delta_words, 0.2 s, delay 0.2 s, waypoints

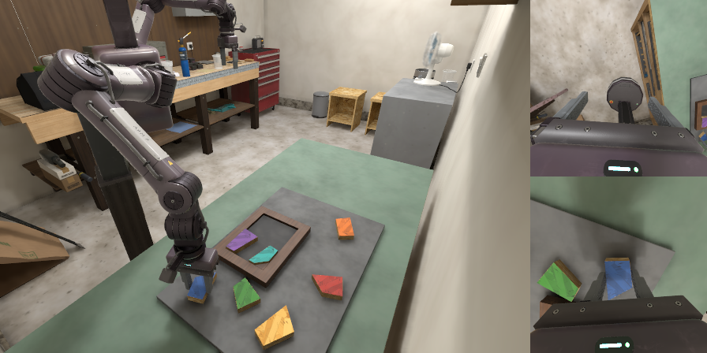R -176 593 432, 0 100 0, -98 0 20, 46. L -171 204 1344, 0 100 0, 55 0 -83, 110. Base. Camera 638, -1 53 85, 100 1 0

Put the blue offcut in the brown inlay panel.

R right 14 up 42 away 14 ccw 1 close 10 L right 0 tipaway 0 B500500500
